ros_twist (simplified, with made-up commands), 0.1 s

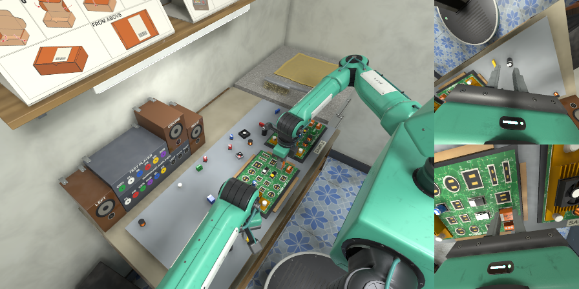R 422 -180 60, 0 -1 -100, 0 -100 1, 27. L 362 217 168, 0 0 -100, 66 75 0, 29. Base. Camera 199 467 867, 45 -52 -73, -78 -62 -4

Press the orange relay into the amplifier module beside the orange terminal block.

right_twist: {linear: {x: 0.004, y: -0.006, z: -0.088}, angular: {x: 0.00, y: 0.00, z: 0.00}}
right_gripper: {position: 0.000}
left_twist: {linear: {x: -0.004, y: 0.000, z: 0.002}, angular: {x: 0.00, y: 0.00, z: 0.00}}
left_gripper: {position: 0.029}
cmd_vel: {linear: {x: 0.000, y: 0.000}, angular: {z: 0.00}}
